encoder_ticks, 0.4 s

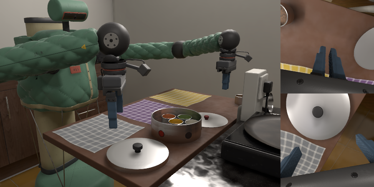R joints 94 63 -82 96 93 -102 3, 788 -471 914, 0 0 -100, 50 -87 0, 110. L joints 92 28 -82 75 89 -99 40, 942 133 888, 0 0 -100, -11 -99 0, 9. Torso joints 448. Base. Camera 1189 -959 1146, -53 81 -26, 84 54 -2
3122,2761,1120,3135,3107,891,2086,110,3097,2370,1121,2896,3061,922,2503,9,448,0,0,2048

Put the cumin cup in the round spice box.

3125,2760,1121,3133,3108,887,2085,110,3098,2398,1125,2832,3051,916,2456,9,443,0,0,2048
